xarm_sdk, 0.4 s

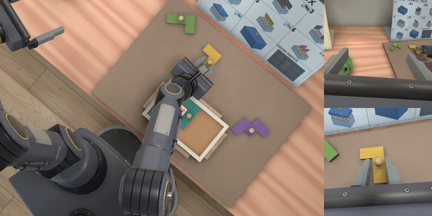R 535 164 56, 71 12 -69, 17 -99 0, 27. L 256 484 286, 92 -9 -39, -5 -99 10, 110. Camera 304 83 1384, 4 4 -100, 81 -58 1
right.set_servo_cartesian([535.3, 164.3, 55.7, 179.6, -46.2, 10.0])
right.set_gripper_position(206)
left.set_servo_cartesian([256.2, 483.7, 285.8, 166.1, -66.1, 9.8])
left.set_gripper_position(850)

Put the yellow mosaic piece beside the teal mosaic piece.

right.set_servo_cartesian([547.8, 165.9, 42.7, 179.8, -46.3, 10.4])
right.set_gripper_position(97)
left.set_servo_cartesian([256.3, 483.7, 285.9, 166.2, -66.2, 9.7])
